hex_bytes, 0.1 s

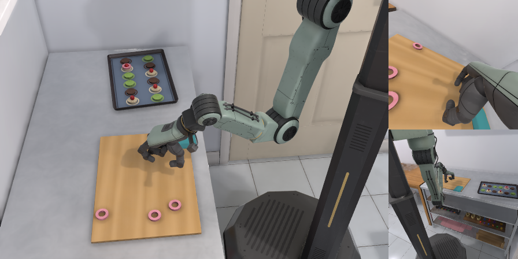R -95 947 905, -3 100 1, -96 -3 26, 28, tips 22 24 129, 22 89 130, 8 52 89, -13 48 80. Base. Camera 1796, 0 67 75, 100 0 0

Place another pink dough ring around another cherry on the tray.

90A7577FD8038067DDC29800800800800800800800800800800800800800800800
